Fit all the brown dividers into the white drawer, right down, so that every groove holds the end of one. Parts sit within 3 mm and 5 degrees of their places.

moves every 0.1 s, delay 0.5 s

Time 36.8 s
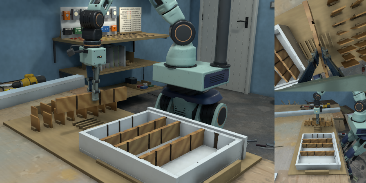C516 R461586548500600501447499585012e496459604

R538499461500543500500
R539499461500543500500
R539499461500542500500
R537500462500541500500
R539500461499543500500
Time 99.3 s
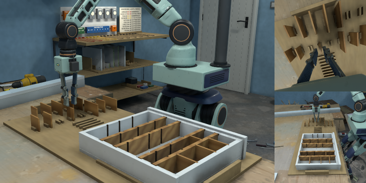C516 R431600573500600501570500571024e480473618

R500512500
R500506500
R500503500500500501476
hold
R500500500500500500500
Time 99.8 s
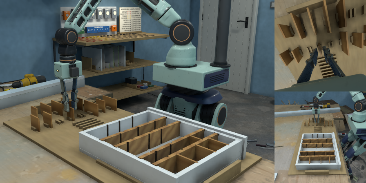C516 R431608572501600501570499572024e476478616

R500500500
hold
hold
R500499500
R500490500
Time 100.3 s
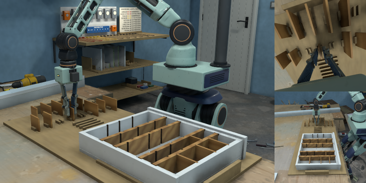C516 R431611573500600501570500572010e475479616

R500480500
R501467500
R501457499
R508456492
R516462483
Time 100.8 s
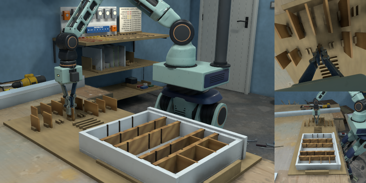C516 R431610573500600501570499572004e476478616

R527474471e517484490
R536486461e513488484
R541495456
R545499453
R545500453
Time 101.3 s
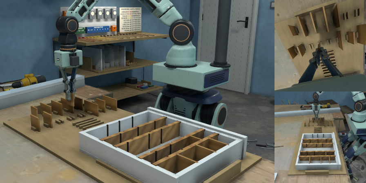C516 R433591570499600501570500571004e486467617

R546500452
R545500453
R546500453
R546500453e505503472
R545500453
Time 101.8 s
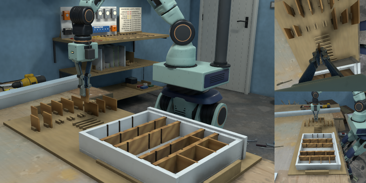C516 R454585548499600501570500571004e493461604

R545500452
R545500452
R545500454
R546500453
R546500452
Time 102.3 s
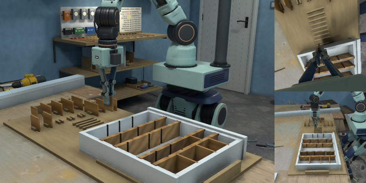C516 R479585523499600501570500571004e497462588

R545500453
R544500455e512518465
R540500458
R532502466
R525504474
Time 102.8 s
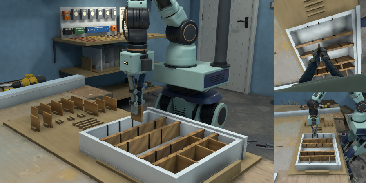C516 R501585500499600501570500571004e502466572

R514505485
R507505493
R502504498
hold
hold
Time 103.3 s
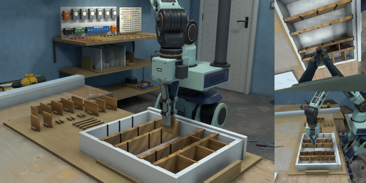C516 R525586475499600501570500571004e511477551

hold
R500500500
hold
hold
R499508500
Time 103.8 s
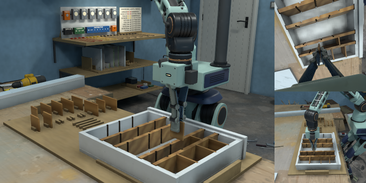C516 R528587472499600500570500571004e512479549

R499515500
R500516500
R501512500
R501507500
R500504500
R500502500
R501501500
R500501500
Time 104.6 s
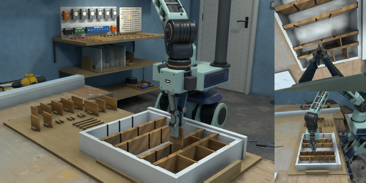C516 R528593472499600501570500572004e512482547

R499501499
R499501500
R500501501
hold
R499500499
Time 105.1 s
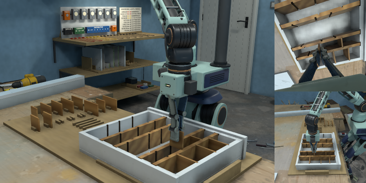C516 R528595472499600500570500571004e512482547

hold
R500501500
hold
hold
hold
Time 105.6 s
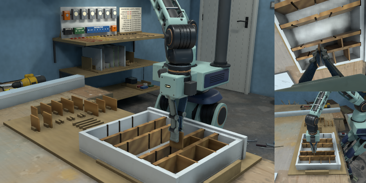C516 R528595473499600500570500572004e511482547

R501505500
R501510500
R500516500
R499519500
R500520500
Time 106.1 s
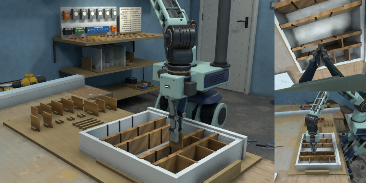C516 R528595472499600500570500572004e511482547

R500517500
R500513500
R500509500
R500505500
R500503500
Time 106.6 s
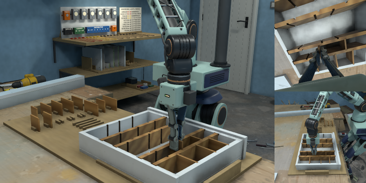C516 R528604472499600501570500572004e511486544

R500504500
hold
hold
R500501499
hold
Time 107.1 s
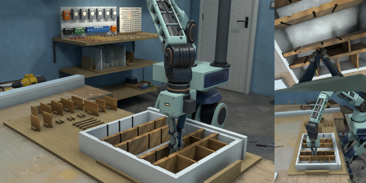C516 R528608472499600500570500572004e511488543

hold
R500501500
R500500500
hold
hold
hold
R500500500500500500518
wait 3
R500498500
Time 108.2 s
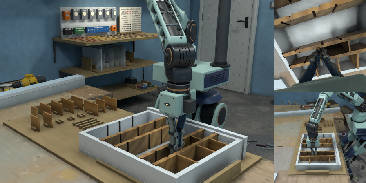C516 R528608472499600500570500572004e511488543

R500492500
R499483501
R497473503
R491470507
R478477517
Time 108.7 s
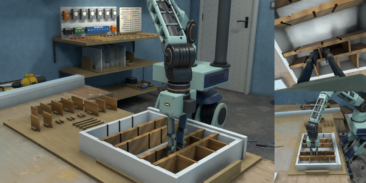C516 R528608472499600500570500572024e511488543

R466487526
R455495533
R449499538
R448500539
R447500540e477491534
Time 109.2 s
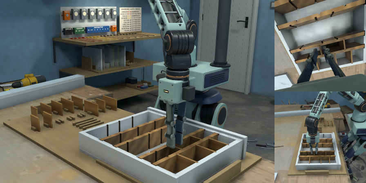C516 R525596475499600500570501572024e510480550

R447500540
R447500539
R446500540
R447500540
R448500539
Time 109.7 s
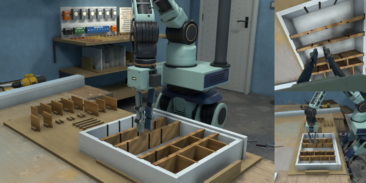C516 R499594494499600500570500572024e498473567

R446500540
R446501540
R446501540e483508529
R447500540e484510528
R448500540e485511526
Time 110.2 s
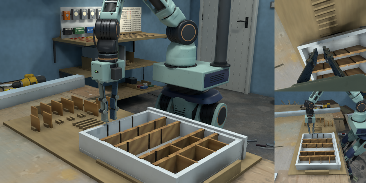C516 R470594515500600500570500572024e488471584

R446500540
R446500540
R447500539
R447500540
R448501540
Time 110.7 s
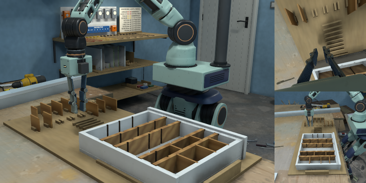C516 R441594537500600501570499572024e479476599

R451503537
R458507531
R467511525
R480513515
R490511508
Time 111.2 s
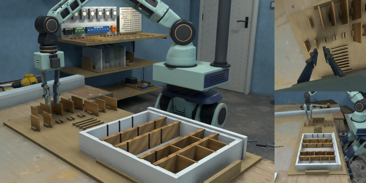C516 R412594558501600501570499572024e470486609

R496507502
R499504500
hold
hold
hold
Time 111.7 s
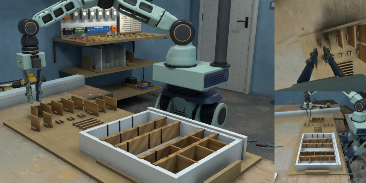C516 R394599572501600501570499572024e464497612

hold
hold
R500506500
R500513500
R500518500
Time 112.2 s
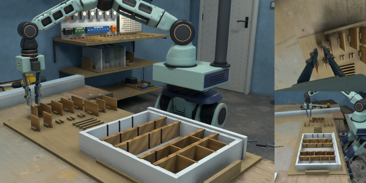C516 R393600572500600501570499572024e464498612

R500519500
R500516500
R500512500
R500506500
R500503500499500501476
hold
